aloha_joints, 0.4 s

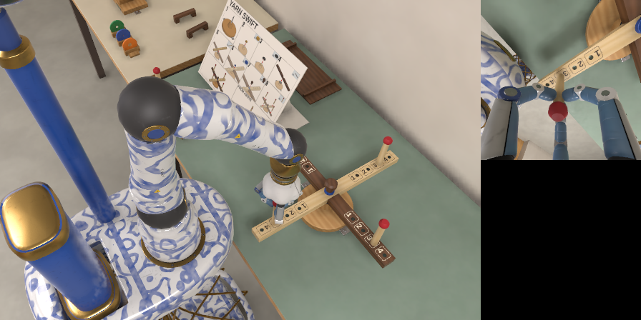R joints -68 -8 -84 139 -10 44 57, 312 -87 163, -3 2 -100, 42 -91 -3, 11, tips 0 -16 131, 10 5 132, -12 7 132. Torso joints 585. Base. Camera -27 -501 1103, 29 51 -81, 85 -52 -2
[-1.195, -0.132, -1.474, 2.425, -0.179, 0.775, 0.988, 0.08, 0.000, -0.016, 0.131, 0.010, 0.005, 0.132, -0.012, 0.007, 0.132, 0.585, 0.000, 0.000, 0.000]

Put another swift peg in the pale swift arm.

[-1.174, -0.134, -1.452, 2.431, -0.186, 0.768, 0.996, 0.09, 0.000, -0.017, 0.132, 0.011, 0.006, 0.132, -0.013, 0.007, 0.132, 0.585, 0.000, 0.000, 0.000]
